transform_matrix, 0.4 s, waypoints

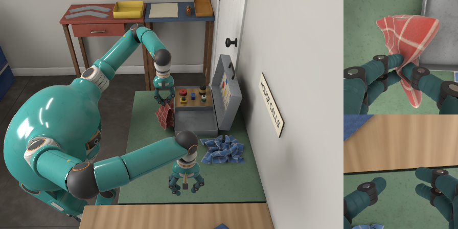R 577 -213 156, 0 -1 -100, -99 -15 0, 35, tips 0 -27 146, 12 26 147, -12 26 147. L 412 248 166, 0 0 -100, 99 17 0, 0, tips 0 10 145, 12 -5 146, -12 -5 146. Base. Camera 649 -796 1014, -14 74 -66, 98 17 -2
right matrix: 0.152 -0.988 0.003 0.577 -0.988 -0.152 -0.006 -0.213 0.007 -0.002 -1.000 0.156; gripper: 0.035; thumb: 0.000 -0.027 0.146; index: 0.012 0.026 0.147; middle: -0.012 0.026 0.147
left matrix: -0.168 0.986 -0.002 0.412 0.986 0.168 -0.004 0.248 -0.003 -0.003 -1.000 0.166; gripper: 0.000; thumb: 0.000 0.010 0.145; index: 0.012 -0.005 0.146; middle: -0.012 -0.005 0.146
base: 0.000 0.000 0.000

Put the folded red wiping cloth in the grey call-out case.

right matrix: 0.152 -0.988 0.003 0.572 -0.988 -0.152 -0.007 -0.090 0.008 -0.001 -1.000 0.142; gripper: 0.036; thumb: 0.000 -0.028 0.145
left matrix: -0.169 0.986 -0.006 0.518 0.986 0.169 0.002 0.291 0.003 -0.005 -1.000 0.127; thumb: 0.000 0.002 0.142; index: 0.012 0.001 0.144; middle: -0.012 0.000 0.144
